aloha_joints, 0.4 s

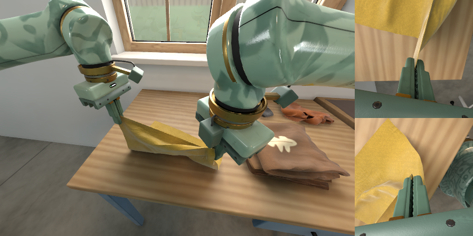R joints 132 21 -80 120 150 -122 16, 434 -50 910, 11 -4 -99, -80 -59 -7, 2. L joints 138 50 -94 112 -110 123 -81, 506 221 913, -3 0 -100, -98 22 3, 2. Torso joints 102. Base. Head 9 40. Camera 272 13 1138, 76 11 -65, 15 -99 0
[2.403, 0.872, -1.633, 1.959, -1.923, 2.144, -1.422, 0.02, 2.295, 0.367, -1.400, 2.087, 2.619, -2.136, 0.287, 0.02, 0.102, 0.000, 0.000, 0.000, 0.150, 0.701]

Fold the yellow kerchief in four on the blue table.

[2.405, 0.741, -1.703, 1.749, -1.923, 2.178, -1.603, 0.00, 2.280, 0.393, -1.411, 2.035, 2.625, -2.137, 0.274, 0.00, 0.102, 0.000, 0.000, 0.000, 0.150, 0.700]
